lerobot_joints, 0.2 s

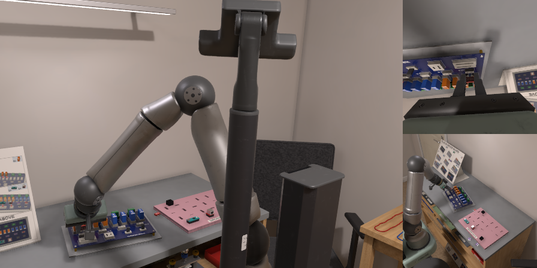R joints -17 20 31 124 -74 42 -64, 465 252 56, 60 -13 -79, 21 98 0, 18. Torso joints 439. Base. Camera -530 623 625, 75 -61 -25, -62 -78 4
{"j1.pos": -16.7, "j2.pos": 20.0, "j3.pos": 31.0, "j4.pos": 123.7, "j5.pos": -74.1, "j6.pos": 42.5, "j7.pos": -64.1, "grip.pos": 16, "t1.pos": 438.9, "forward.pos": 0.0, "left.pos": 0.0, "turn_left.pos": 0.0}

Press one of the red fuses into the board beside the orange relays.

{"j1.pos": -16.7, "j2.pos": 20.1, "j3.pos": 31.0, "j4.pos": 123.7, "j5.pos": -74.2, "j6.pos": 42.5, "j7.pos": -64.0, "grip.pos": 0, "t1.pos": 438.9, "forward.pos": 0.0, "left.pos": -0.2, "turn_left.pos": 0.0}
